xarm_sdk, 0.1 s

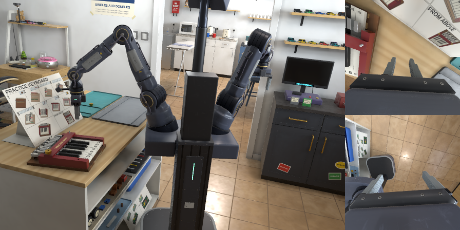R 286 -426 1108, 0 0 -100, 0 -100 0, 110. L 74 594 953, -1 -1 -100, 99 14 -1, 37. Base. Camera -1402 216 1544, 93 -8 -35, -5 -100 8
right.set_servo_cartesian([285.5, -425.9, 1108.2, -180.0, 0.1, 0.0])
right.set_gripper_position(850)
left.set_servo_cartesian([74.3, 594.4, 953.3, -179.2, 0.6, 98.1])
left.set_gripper_position(286)
base.move(0.0, 0.0, 0.0)

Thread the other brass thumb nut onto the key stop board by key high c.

left.set_servo_cartesian([135.1, 591.3, 952.8, -179.2, 0.6, 105.6])
base.move(-0.2, 0.0, 0.0)
